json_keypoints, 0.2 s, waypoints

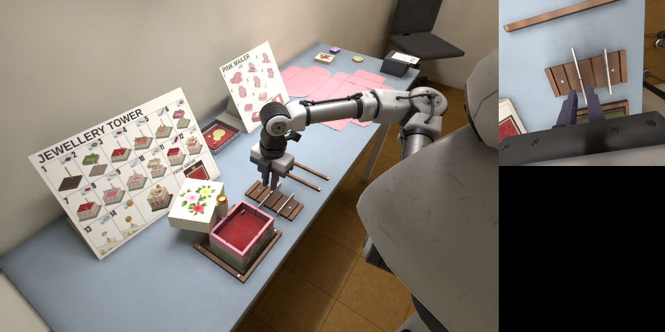R 598 44 875, -1 0 -100, -92 -38 1, 16. Base. Camera 112 413 1525, 62 -38 -69, -51 -86 1
{"arm": {"points": [598.7, 43.6, 995.1, 614.7, 50.9, 875.0, 581.1, 36.9, 875.2]}, "base": [0.0, 0.0, 0.000]}

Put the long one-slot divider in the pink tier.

{"arm": {"points": [602.2, 36.5, 977.5, 618.5, 43.3, 857.4, 584.9, 29.4, 857.6]}, "base": [-0.1, -0.2, 0.000]}
